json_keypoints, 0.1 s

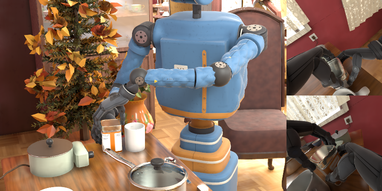R 551 -207 799, 57 69 -44, 77 -64 0, 68, tips 16 5 124, 28 91 125, 6 89 124, -16 84 121. L 559 -198 854, -13 -12 -98, -53 85 -3, 75, tips 17 -2 124, 28 -92 125, 6 -94 124, -17 -92 121. Camera 1932 570 1458, -87 -40 -30, -41 91 -3
{"right": {"points": [482.8, -290.4, 852.0, 517.0, -179.0, 799.4, 585.3, -235.3, 799.0], "thumb": [16.0, 4.9, 124.2], "index": [27.6, 91.0, 125.0], "middle": [5.6, 88.6, 124.5], "ring": [-16.0, 84.4, 120.6]}, "left": {"points": [574.3, -183.5, 972.6, 533.4, -157.7, 853.0, 583.9, -237.8, 855.9], "thumb": [16.6, -1.8, 123.8], "index": [27.7, -92.5, 124.9], "middle": [5.6, -93.6, 124.3], "ring": [-16.7, -92.1, 120.6]}}

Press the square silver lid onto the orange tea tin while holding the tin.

{"right": {"points": [483.2, -290.3, 853.7, 523.2, -183.5, 801.3, 580.2, -230.5, 801.1], "thumb": [20.0, 46.1, 117.3], "index": [25.6, 64.4, 123.0], "middle": [5.6, 73.0, 121.8], "ring": [-16.1, 80.0, 120.3]}, "left": {"points": [574.8, -183.0, 973.7, 537.6, -163.1, 854.4, 580.4, -230.9, 856.7], "thumb": [20.3, -47.1, 116.0], "index": [25.8, -67.0, 124.0], "middle": [5.6, -80.3, 123.5], "ring": [-16.7, -85.6, 121.1]}}
